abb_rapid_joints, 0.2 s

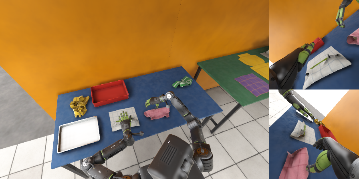R joints 56 33 -36 78 87 -76 -43, 573 -147 904, 7 21 -98, 35 91 22, 72, tips 15 3 124, 21 90 126, 4 90 125, -13 92 121, -27 91 109. L joints 53 43 -72 129 1 -81 75, 495 110 884, 47 -4 -88, -88 6 -48, 30, tips 56 -103 75, 26 -143 97, 4 -153 102, -18 -143 99, -39 -119 90. Torso joints 353. Base. Camera -25 188 1909, 64 -19 -74, -30 -95 -2
T_ROB_R: MoveAbsJ [56.4,33.0,-36.2,77.5,87.0,-76.1,-42.6], vmax, fine, tool0;
T_ROB_R: g_MoveTo 72.2;
T_ROB_R: Set_thumb [14.9,3.3,124.4];
T_ROB_R: Set_index [21.0,90.5,125.5];
T_ROB_R: Set_middle [4.1,90.5,125.0];
T_ROB_R: Set_ring [-12.6,91.7,121.4];
T_ROB_R: Set_little [-27.4,90.9,108.6];
T_ROB_L: MoveAbsJ [52.7,42.7,-71.9,129.0,0.6,-81.1,75.3], vmax, fine, tool0;
T_ROB_L: g_MoveTo 29.7;
T_ROB_L: Set_thumb [56.1,-103.5,74.8];
T_ROB_L: Set_index [26.3,-143.1,96.7];
T_ROB_L: Set_middle [4.5,-153.3,101.7];
T_ROB_L: Set_ring [-17.5,-143.2,98.7];
T_ROB_L: Set_little [-38.6,-118.8,90.3];
Set_torso [352.5];
Set_base [0.0,0.0,0.0];

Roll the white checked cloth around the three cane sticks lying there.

T_ROB_R: g_MoveTo 72.3;
T_ROB_R: Set_thumb [15.0,3.2,124.4];
T_ROB_R: Set_index [21.0,91.2,125.5];
T_ROB_R: Set_middle [3.3,90.6,125.0];
T_ROB_R: Set_ring [-12.6,91.7,121.5];
T_ROB_R: Set_little [-27.4,92.3,107.6];
T_ROB_L: MoveAbsJ [49.9,42.5,-73.1,126.6,-3.6,-77.9,76.8], vmax, fine, tool0;
T_ROB_L: g_MoveTo 29.3;
T_ROB_L: Set_thumb [55.7,-103.5,75.0];
T_ROB_L: Set_index [26.3,-143.0,97.3];
T_ROB_L: Set_middle [4.4,-153.4,101.5];
T_ROB_L: Set_ring [-18.0,-144.1,97.9];
T_ROB_L: Set_little [-39.3,-121.2,87.3];
Set_base [0.1,0.1,0.0];
